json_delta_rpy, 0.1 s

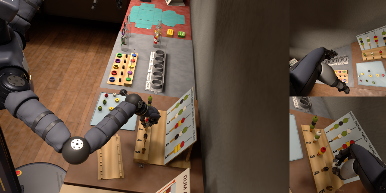R 609 -269 1012, 1 0 -100, 95 30 1, 11, tips 15 32 124, 24 59 126, 6 57 125, -10 42 56, -22 42 50. L 490 54 1453, 0 0 -100, -100 0 0, 96, tips 15 12 123, 21 -106 124, 4 -106 125, -13 -107 122, -28 -104 102. Base. Camera 195 -1145 1977, 31 71 -64, 94 -33 9

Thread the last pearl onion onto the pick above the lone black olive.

{"right": {"position": {"x": 0.3, "y": 0.6, "z": -11.7}, "grip": 0.00}}
